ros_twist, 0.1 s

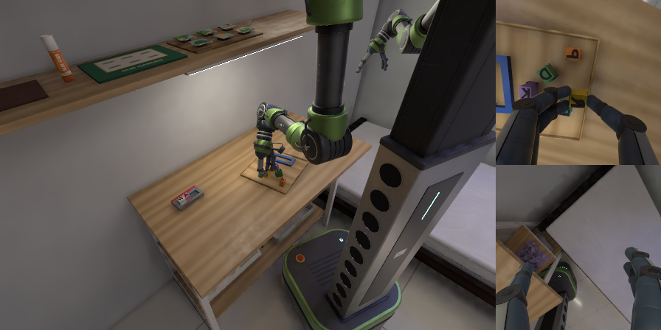R 598 -519 249, 4 -2 -100, -24 -97 1, 126, tips 0 -75 146, 12 74 147, -12 74 147. L 291 258 71, -9 -7 -99, -59 81 0, 20, tips 0 19 145, 12 -18 147, -12 -18 147. Base. Camera -402 592 757, 72 -26 -65, -39 -92 -6

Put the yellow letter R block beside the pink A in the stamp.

right_twist: {linear: {x: 0.000, y: 0.000, z: 0.000}, angular: {x: 0.00, y: 0.00, z: 0.00}}
right_gripper: {position: 0.126}
right_thumb: {thumb_x: 0.000, thumb_y: 0.000, thumb_z: 0.000}
right_index: {index_x: 0.000, index_y: 0.000, index_z: 0.000}
right_middle: {middle_x: 0.000, middle_y: 0.000, middle_z: 0.000}
left_twist: {linear: {x: 0.007, y: 0.070, z: 0.027}, angular: {x: 0.22, y: -0.38, z: 0.92}}
left_gripper: {position: 0.005}
left_thumb: {thumb_x: 0.000, thumb_y: 0.000, thumb_z: 0.000}
left_index: {index_x: 0.000, index_y: 0.000, index_z: 0.000}
left_middle: {middle_x: 0.000, middle_y: 0.000, middle_z: 0.000}
cmd_vel: {linear: {x: 0.000, y: 0.000}, angular: {z: 0.00}}
